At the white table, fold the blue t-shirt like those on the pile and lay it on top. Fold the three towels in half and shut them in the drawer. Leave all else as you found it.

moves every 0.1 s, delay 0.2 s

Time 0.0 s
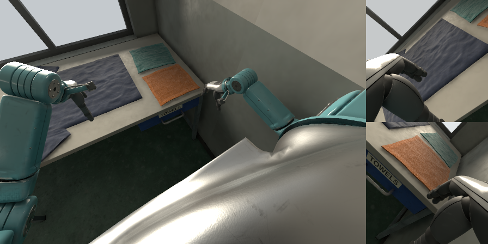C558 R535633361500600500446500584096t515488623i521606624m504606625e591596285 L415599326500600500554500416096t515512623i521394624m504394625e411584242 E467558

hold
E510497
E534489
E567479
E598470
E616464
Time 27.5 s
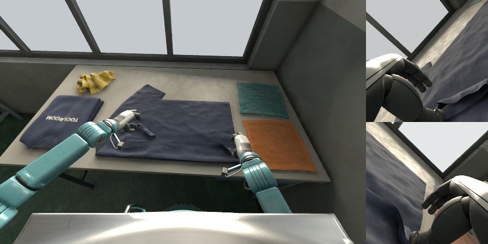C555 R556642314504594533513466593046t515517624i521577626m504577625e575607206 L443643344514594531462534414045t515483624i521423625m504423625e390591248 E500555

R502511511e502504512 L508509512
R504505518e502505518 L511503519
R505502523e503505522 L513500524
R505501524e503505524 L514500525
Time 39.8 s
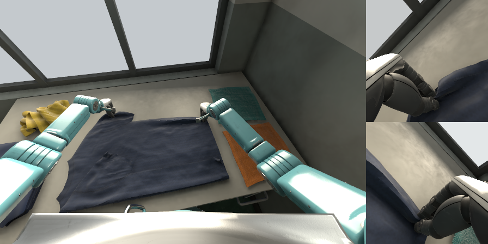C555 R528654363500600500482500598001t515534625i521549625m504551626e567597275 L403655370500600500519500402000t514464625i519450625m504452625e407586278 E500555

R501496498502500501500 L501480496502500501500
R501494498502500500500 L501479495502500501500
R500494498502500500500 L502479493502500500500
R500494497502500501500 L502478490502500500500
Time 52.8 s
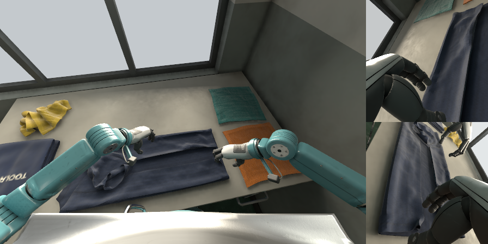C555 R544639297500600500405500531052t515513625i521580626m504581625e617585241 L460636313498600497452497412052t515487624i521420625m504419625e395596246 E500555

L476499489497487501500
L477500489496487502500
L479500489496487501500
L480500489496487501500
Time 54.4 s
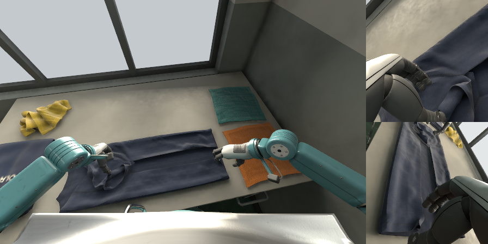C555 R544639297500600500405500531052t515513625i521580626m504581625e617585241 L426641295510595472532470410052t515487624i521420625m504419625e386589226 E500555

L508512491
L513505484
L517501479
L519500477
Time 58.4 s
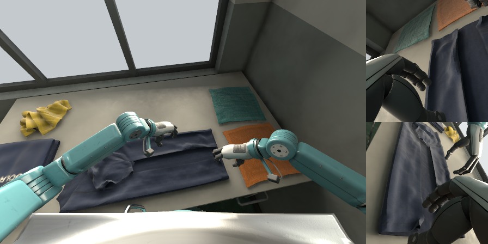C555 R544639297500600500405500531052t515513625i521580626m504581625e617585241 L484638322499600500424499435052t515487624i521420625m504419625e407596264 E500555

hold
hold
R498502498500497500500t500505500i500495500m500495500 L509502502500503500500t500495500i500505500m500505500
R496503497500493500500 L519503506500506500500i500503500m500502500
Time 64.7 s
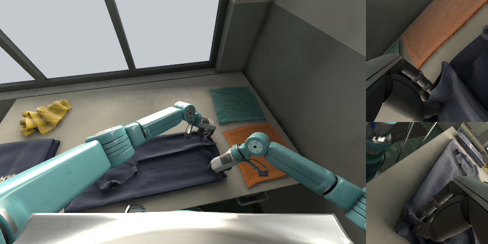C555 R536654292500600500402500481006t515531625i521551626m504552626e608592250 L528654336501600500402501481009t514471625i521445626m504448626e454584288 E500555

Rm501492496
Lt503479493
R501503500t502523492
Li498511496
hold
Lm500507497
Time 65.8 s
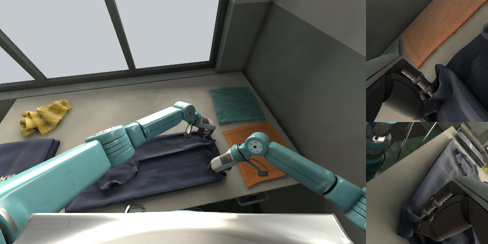C555 R536654292500600501402500481003t515533625i524550626m504552626e608592250 L528654336500600500402500481002t514467624i521450625m504450625e454584288 E500555

Lm500507497
hold
hold
hold
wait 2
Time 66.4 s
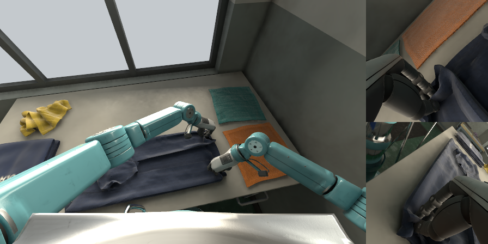C555 R536654292500600501402500481003t515533625i524550626m504552626e608592250 L528654336500600500402500481002t514467624i520450625m504450625e454584288 E500555

R501499499499499500500 L499499500
R501495499 L499494499e494496504
R500489500m500491496 L499487500e490492508
R499482500 L499481500e487490510
R497476500 L497477499e484491510
R496472500t502524492 L495472499t503477492
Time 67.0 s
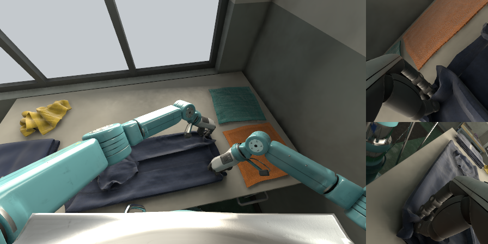C555 R536652291500600500402500481002t515533625i524550626m504552626e609591250 L527651336500600500402500481002t514467624i520450625m504450625e451583290 E500555

R493469499 L493469499
R490468498 L491468498
R488468497 L488467498m501508496
R486468497t502524491 L486467497499500500500
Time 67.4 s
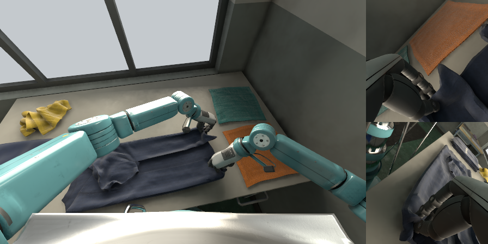C555 R535640291500600500402500481002t515533625i524550626m503551626e611589252 L525640336500600500402500481002t514467625i520450625m504450625e444579293 E500555

R483468497 L484468497
R481469496 L483470496
R479471496 L480471497
R477472496i495484493 L478472496e475487503
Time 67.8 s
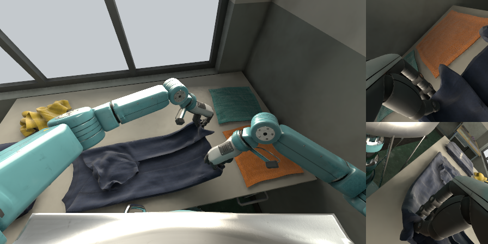C555 R528626290500600500402500481002t515534625i524550626m503551626e609588258 L520626334500600500402500481002t514467625i520450625m504450625e434575296 E500555

R476473495 L477473495e474486502
R474475495 L475475495
R472476495 L473476495
R471477494 L472477495
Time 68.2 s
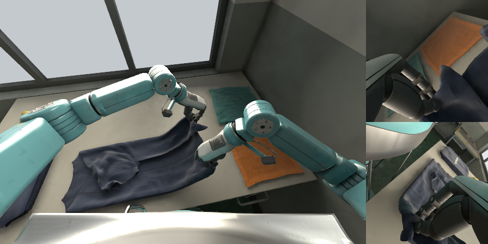C555 R519613288500600500402500481002t515533625i524549625m503551626e602589266 L510613332500600500402500481002t514467625i520450625m504450625e423569297 E500555

R469479494 L470479494
R468481494 L470481494
R471484494 L472484495
R475487495 L475487496
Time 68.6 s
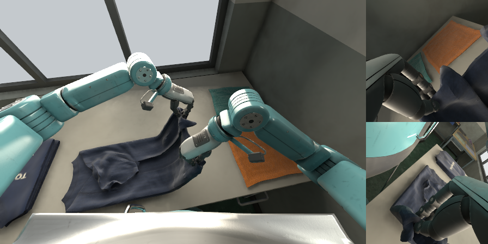C555 R506604286500600500402500481002t515533625i524548625m503551626e589589276 L498603330500600500402500481002t514467625i520450625m504450625e412565295 E500555

R479490496 L480491496
R484494497 L485494497
R491497498 L492497498
hold
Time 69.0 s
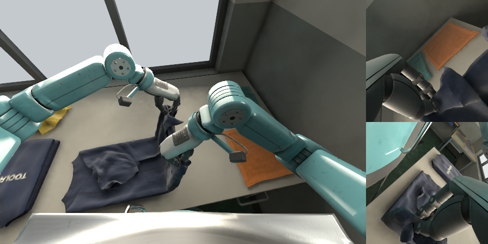C555 R495598283500600500402500481002t515533625i524548625m503551626e577588283 L487598328500600500402500481002t514467625i520450625m504450625e403562291 E500555

L500500500
hold
hold
hold
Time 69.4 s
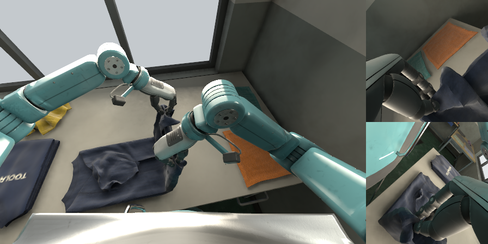C555 R493597283500600500402500481002t515533625i524548625m503551626e575588284 L485597328500600500402500481002t514467625i520450625m504450625e401562290 E500555

B498506500
B496519500
B493533500
B491545500
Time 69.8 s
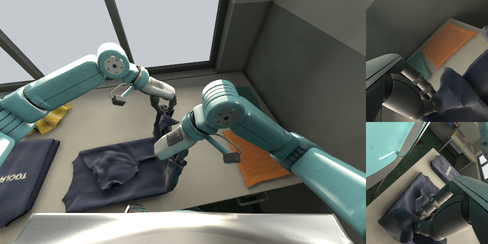C555 R493597283500600500402500481002t515533625i524548625m503551626e574588283 L485597328500600499402500481002t514467625i520450625m504450625e400562290 E500555

B490553500
B489557500
B489557500
B490553500
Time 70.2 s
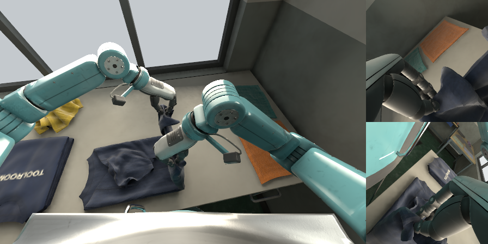C555 R493597283500600500402500481002t515533625i524548625m503551626e575588284 L485597328500600500402500481002t514467625i520450625m504450625e401562290 E500555

B491545500
B493535500
B496521500
B499508500
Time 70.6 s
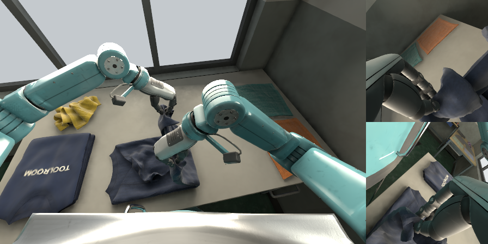C555 R493597283500600500402500481002t515533625i524548625m503551626e576588284 L486597328500600500402500481002t514467625i520450625m504450626e402562290 E500555

hold
hold
hold
hold
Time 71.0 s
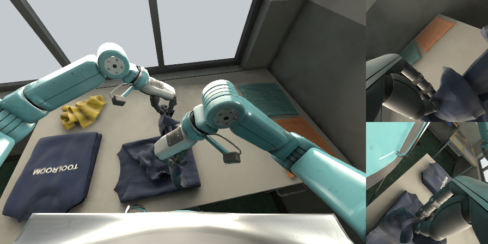C555 R493597283500600500402500481002t515533625i524548625m503551626e575588284 L485597328500600500402500481002t514467625i520450625m504450626e401562290 E500555

hold
hold
hold
hold
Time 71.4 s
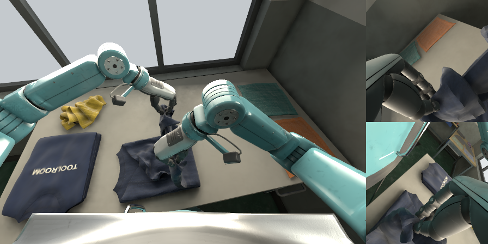C555 R493597283500600500402500481002t515533625i524548625m503551626e575588284 L485597328500600500402500481002t514467625i520450625m504450626e401562290 E500555

hold
hold
hold
hold
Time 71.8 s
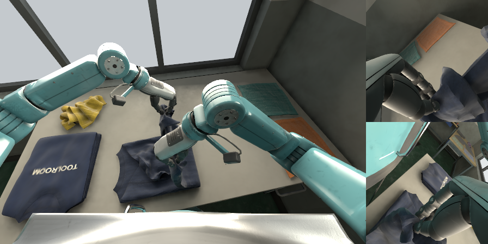C555 R493597283500600500402500481002t515533625i524548625m503551626e575588284 L485597328500600500402500481002t514467625i520450625m504450626e401562290 E500555

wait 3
R494498498497500499500 L497499499
R487498496495500499500 L493499498
R481502496494500499500e485496507 L485502496
R477508496493500498500e485493509 L479507495
R472512496493501498500e480497505 L473512495
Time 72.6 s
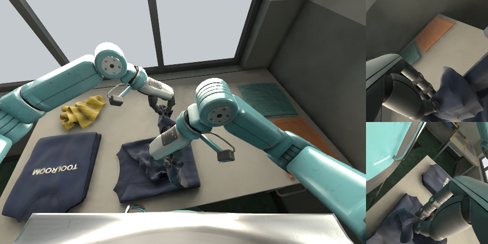C555 R489597282501600495402500481002t515533625i524548625m503551626e572588285 L483597327500600500402500481002t514467625i520450625m504450626e400562289 E500555

R469515495493501499500 L470516494
R468518495493500499500 L469518494
R470520495494500499500 L471520495
R472521495 L473521495
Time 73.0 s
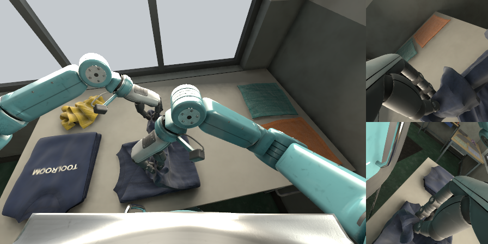C555 R478602279504599484402501481002t515533625i524548625m503551626e563587287 L472602325500600499402500481002t514467625i520450625m504450626e392563282 E500555

R474523495499500500500 L474523495
R475524495e485499499 L476524495
R476525495e490492506 L477525496
R479526496e492489508 L479526496500500501500
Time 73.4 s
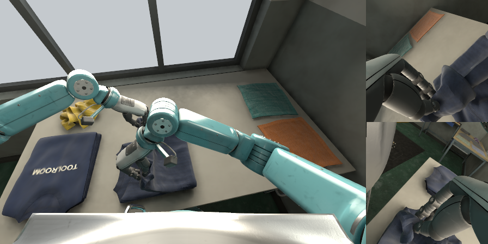C555 R466612277505598479402501481002t515533625i524548625m503551626e553589284 L460612323500600500402500481002t514467625i520450625m504450626e384564273 E500555

R481527496e491490507 L481528496
R483528497e491491506 L484529497
R485529497e489497501 L485529498
R488530498e490504494 L487530498
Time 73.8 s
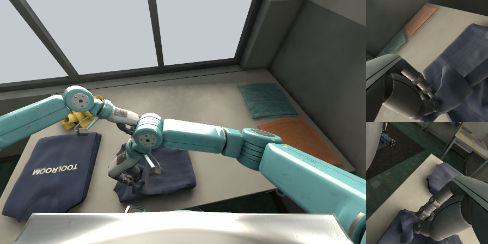C555 R457623275505598480402501481002t515533625i524548625m503551626e549585287 L451623321500600499402500481002t514467625i520450625m504450626e381566267 E500555

R490530498 L489530497
R492529498 L492529498
R494527498 L495527499501500500500
R496523500 L497524499
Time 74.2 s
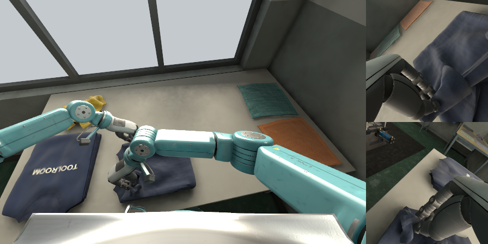C555 R451636275505598480402501481002t515533625i524548625m503551626e544586285 L446636320500600499402500481002t514467625i520450625m504450626e380569264 E500555

R498519500 L498519500
R499515500 L499514500
R500511500 L500510500
L500506500
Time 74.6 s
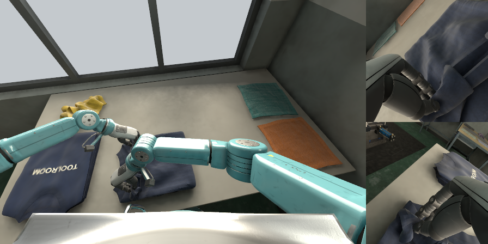C555 R450646274505598480402501481002t515533625i524548625m503551626e541589281 L445646320500600500402500481002t514467625i520450625m504450626e382573263 E500555

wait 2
R500501500
hold
Rt502521493i496490496m501495497 Lt503481493i500509496m500504497
Rt501504498i498505501m501509500 Lt502497498i501492500m500489500
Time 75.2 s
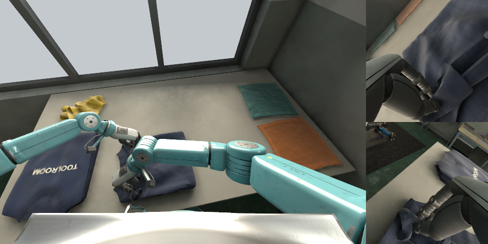C555 R450648274505598480402501481002t515533625i524548625m503551626e540590280 L445648320500600500402500481002t514467625i520450625m504450625e383574263 E500555

Rt500484500i499525502m501524501 Lt501516500i501476501m500473500
Rt500477500i500531501m501528501 L500500500t501523500i500473501m500470500
Rt500475499i499530498m500521499 Lt500526500i499478500m500476500
Rt500487499i499517497m500512498 Lt500513500i500485499m500488500
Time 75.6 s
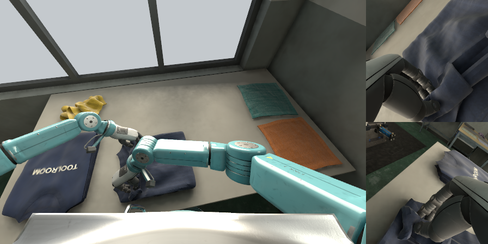C555 R450648274505598480402501481020t515528625i522560628m504566627e540590280 L445648320500600500402500481022t515472624i521437626m504434626e383574263 E500555

Rt500496499 Lt500504500i500492499m500496500
Ri500502500 Li500496500
hold
hold
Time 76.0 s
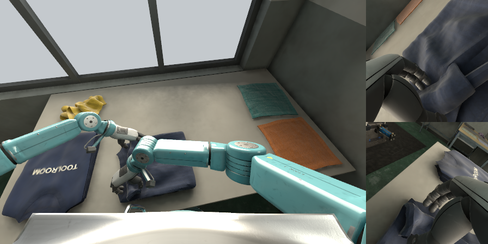C555 R450648274505598480402501481058t515510624i521583625m504582625e540590280 L445648320500600500402500481058t515490624i521417625m504417625e383574263 E500555

Ri500499500
R500499500
L500499500
R500499500
R500499500 L500499500
R500499500 L500499500
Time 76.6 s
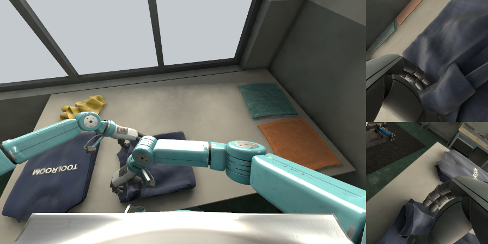C555 R450648274505598480402501481057t515511624i521583625m504583625e541590280 L445647320500600500402500481058t515490624i521417626m504417625e383574263 E500555

R500499500 L500498500
R500498500
R501496501 L501496500
R503493501 L502493501
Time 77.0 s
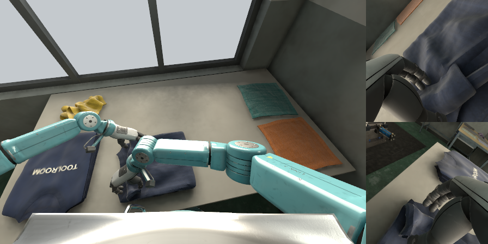C555 R450647274505598480402501481057t515511624i521583625m504583625e541590280 L445647320500600500402500481058t515490624i521417626m504417625e383574263 E500555

R504490501 L503490501
R504489501 L504489501
R503489501 L504489501
R503489501 L504489501
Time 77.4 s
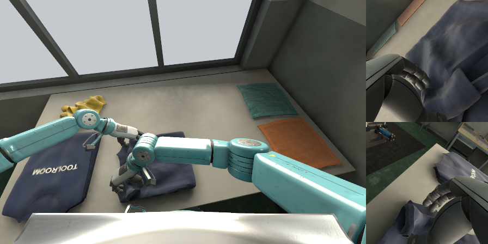C555 R451644275505598480402501481057t515511624i521583625m504583625e542589282 L446644320500600500402500481058t515490624i521417626m504417625e382573263 E500555

R503492500 L503492501
R502496500 L501496500
L500499500
hold
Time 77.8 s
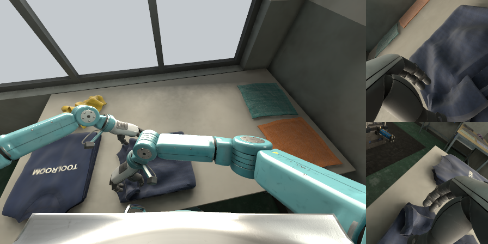C555 R452640275505598480402501481057t515511624i521583625m504583625e544588283 L447640320500600500402500481058t515490624i521417626m504417625e382572264 E500555

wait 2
L501500501 B500499501
R501500501500501500500 L503500501 B500499503
R502500502 L504500502500501500500 B500500505
R503500503500501500500 L505500503500502500500 B500501507
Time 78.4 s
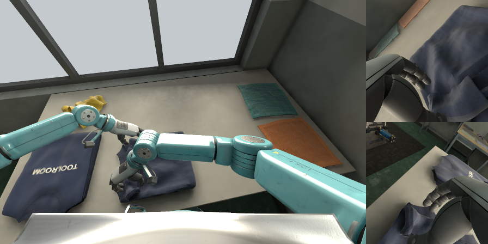C555 R452640275505598480402501481057t515511624i521583625m504583625e544588283 L447640320500600500402500481058t515490624i521417626m504417625e382572264 E500555

R504500504500502500500 L506500504500502500500e505500508 B500500509
R505500504500503500500 L509500504500502500500e506500509 B499500511
R506500504500503500500 L511500505500503500500 B499500513
R506500505500503500500 L511500505500503500500 B500500514
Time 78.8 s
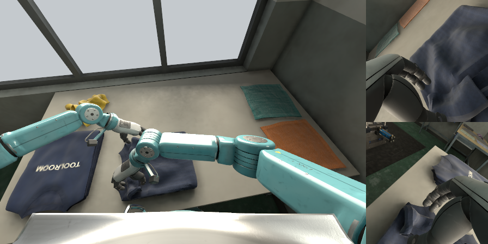C555 R454640276504598480401501484057t515511624i521583625m504583625e546588283 L450640322500600500401500484058t515490624i521417626m504417625e384572267 E500555

R507500506500503500500 L512500506500503500500 B500500516
R508500507500503500500 L514500507500503500500 B499500517
R509500506500504500500 L514500506500504500500 B499500519
R509500506500504500500 L515500506500504500500 B499500520
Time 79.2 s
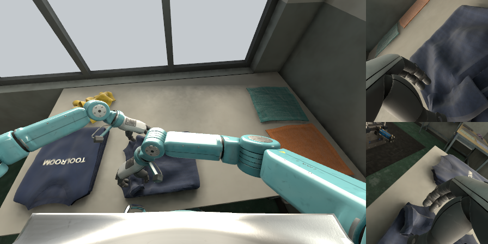C555 R457640278503598479401501488057t515511624i521583625m504583625e550589284 L455640324500600500401500488058t515490624i521417626m504417625e388574271 E500555

R510500507500504500500 L517500508500504500500 B499500521
R511500508500505500500 L518500508500505500500 B500500521
R511500507500505500500 L518500506500505500500 B500500522
R511501507500504500500 L518500506500505500500 B499500523
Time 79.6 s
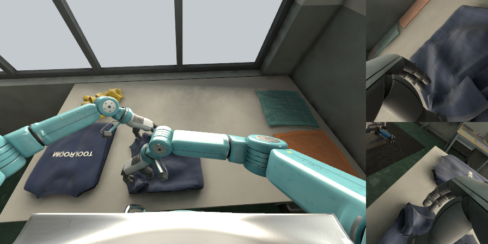C555 R461640281502598479400501495057t515511624i521583625m504583625e554589284 L462640327500600500400500494058t515490624i521417626m504417625e393576276 E500555

R511500507500504500500 L518500506500505500500 B499500524
R511500506500505500500 L520500506500505500500 B499500524
R512500507500505500500 L520500506500504500500 B499500524
R512500506500505500500e513498502 L519500506500504500500 B499500523
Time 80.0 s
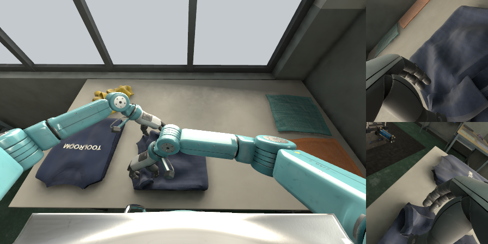C555 R466640285500598479400501501057t515511624i521583625m504583625e560590284 L470640330500600500400500502058t515490624i521417626m504417625e400577281 E500555

R512500506500505500500e513498502 L519500505501505500500 B499500523
R511500506500505500500 L519500504500505500500 B499500522
R511500505500504500500 L518500504500505500500 B500500522
R511500504500504500500 L517500504500504500500 B500500521
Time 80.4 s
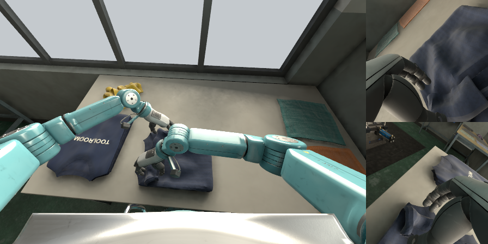C555 R471640287499598480400501509057t515511624i521583625m504583625e566589284 L478640332500600500400500509058t515490624i521417626m504417625e408578286 E500555

R511500505500504500500 L517500503500504500500 B499500520
R510500504500504500500 L516500502500504500500 B499500519
R509500503500503500500 L515499502500503500500 B499500518
R509501503500503499500 L513500503500503500500 B500500516
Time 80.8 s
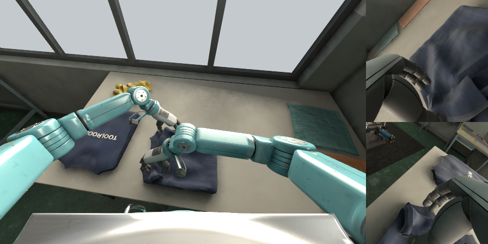C555 R475640289497598480401501515057t515511624i521583625m504583625e571590283 L486640333500600500401500516058t515490624i521417626m504417625e416578289 E500555

R508500503500503500500 L512500502500503500500 B500500514
R507500503500503500500 L511500501500503500500 B500500512
R506500502 L509500500 B499500511
R504500501500502500500 L507500501500501500500 B499500509
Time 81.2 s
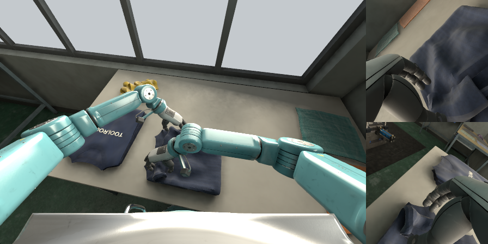C555 R479640290497598480402501520057t515511624i521583625m504583625e575590282 L491640334500600500402500520058t515490624i521417626m504417625e422578291 E500555

R503500501 L506500501500501500500 B500500507
R503500501500501500500 L505500501500501500500 B500500505
L503500500500501500500 B500500503
hold
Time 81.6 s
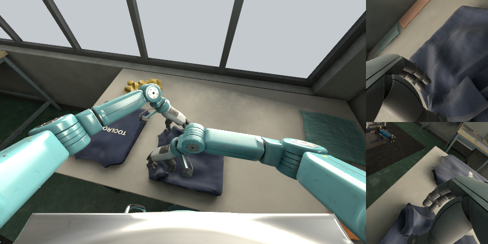C555 R480640291496598480402501522057t515511624i521583625m504583625e576590282 L494640335500600500402500522058t515490624i521417626m504417625e425578292 E500555

R500500500 L500500500
hold
hold
hold
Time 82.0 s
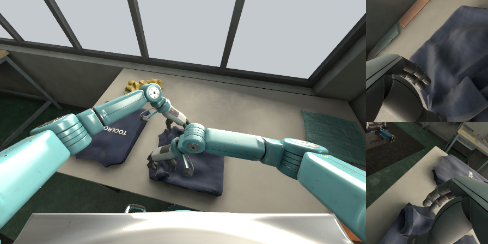C555 R481640291496598480403501522057t515511624i521583625m504583625e577590282 L494640335500600500403500523058t515490624i521417626m504417625e425578292 E500555

R504501501501500504500 L501501496501500503500
R508502501502500507500 L502502493502500507500
R511506501504501511500 L503504491503500511500
R510509501506501513500 L503508491503500513500
R507516501507501514500 L501515492503500514500
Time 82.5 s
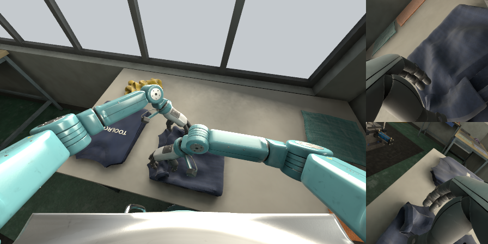C555 R482640291491598481403496522057t515511624i521583625m504583625e580590280 L495640333495600501403495523058t515490624i521417626m504417625e425578292 E500555

R502519501507501512500 L498518495503500513500
R496514502505501507500 L492512499502500508500
R489505503 L486504503
R481501504 L479501505
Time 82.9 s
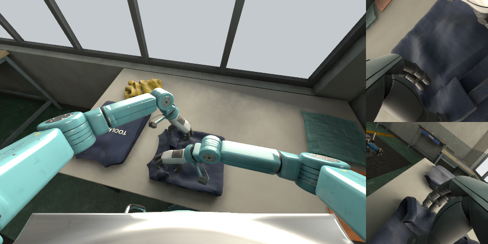C555 R484646292473596491406475522057t515511624i521583625m504583625e588594272 L494646330476597506406475522058t515490624i521417626m504417625e429577294 E500555

R476500506 L474500506
R475500506 L473500507
R475499506 L473499507
R476499505500500501500 L474500506
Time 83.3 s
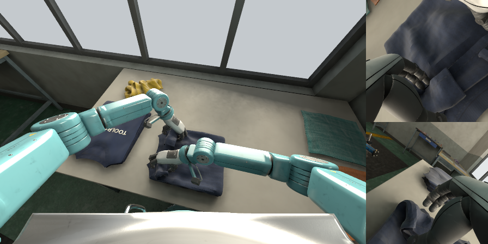C555 R477647294470595493406473522057t515511624i521583625m504583625e582596273 L486647332473596506406473522058t515490624i521417626m504417625e425577293 E500555

R477499505501500502500 L476500506
R477500505501500503500 L476500506
R478499506501500503500 L476500506
R478499506501500504500 L476500506e488494499
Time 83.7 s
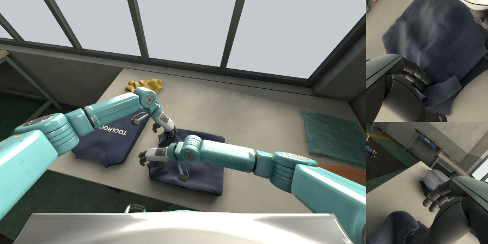C555 R467647297469595493407472522057t515511624i521583625m504583625e572597275 L475647335474596506406473522058t515490624i521417626m504417625e418576291 E500555

R478499505501500504500 L475500506
R478498505501500505500 L475499506
R479496505502500505500 L475499506
R486493504501501504500 L481496506
